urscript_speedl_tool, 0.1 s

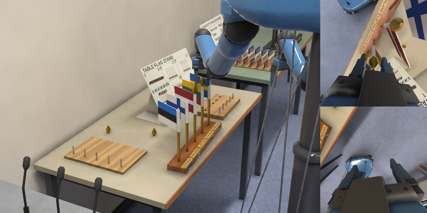R 589 832 2181, 0 100 0, 89 0 45, 94. L 195 804 2116, 2 100 -2, -99 2 14, 46. Base. Camera 1865, 0 40 92, 100 1 0

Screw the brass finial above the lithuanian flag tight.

speedl(in_tool([0.000, 0.000, 0.000, 0.00, 0.00, 0.00]), a=5) # right
rq_move(0) # right
speedl(in_tool([-0.004, 0.001, 0.004, -0.01, 0.02, -0.06]), a=5) # left
rq_move(238) # left
set_base([0.000, 0.000, 0.00])
